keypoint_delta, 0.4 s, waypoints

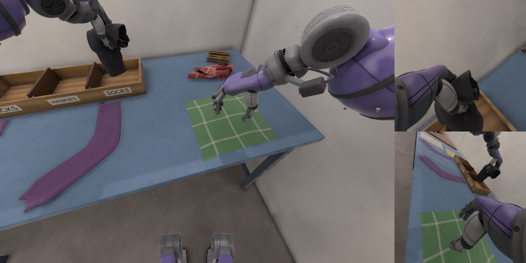R 97 272 261, 0 100 0, -90 0 43, 62, tips 15 9 124, 21 86 125, 4 86 125, -13 86 121. L -298 182 523, -4 94 35, 11 35 -93, 30, tips 15 -24 124, 21 -69 125, 4 -69 126, -13 -69 122. Base. Head 0 54. Camera 374, 0 81 59, 100 0 0

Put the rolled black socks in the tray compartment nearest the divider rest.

R500500500496500502504500498t500500500i499500500m500500500r500501500 L467539534496486547499474531t500499499i500501500m500501500r500500500 B500500500 E500500
